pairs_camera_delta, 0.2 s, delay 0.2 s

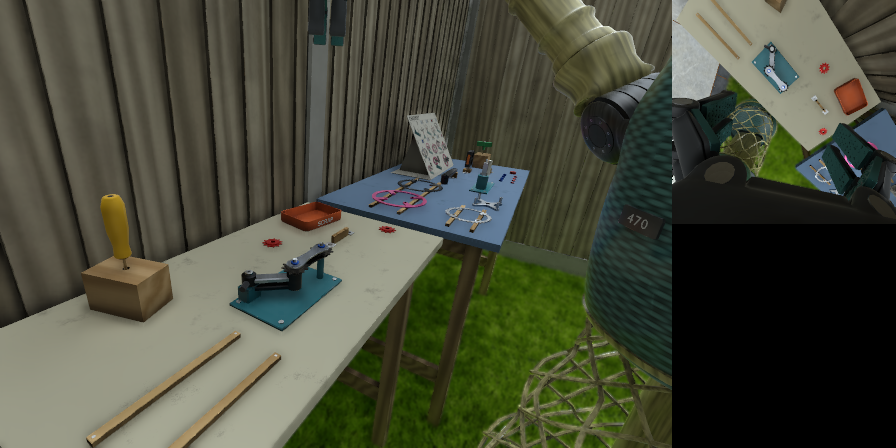R -13 -287 535, -6 93 37, 0 -38 93, 112. Camera 369, 6 -92 -38

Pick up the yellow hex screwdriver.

position x=-37 y=+23 z=-5 rotation rx=+0.4 ry=-1.7 rz=-0.9 grip=-40
